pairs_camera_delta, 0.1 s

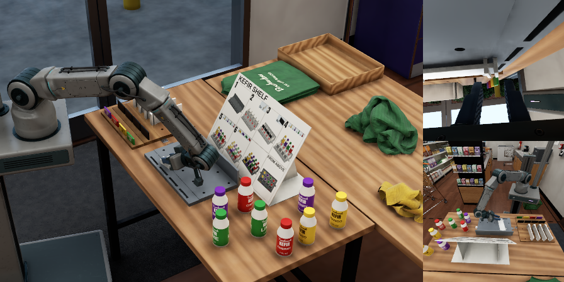R -150 61 2337, -59 4 81, -74 37 -56, 26. Base. Camera 1438, 0 -82 -58

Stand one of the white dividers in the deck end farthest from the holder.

position x=+0 y=+9 z=+6
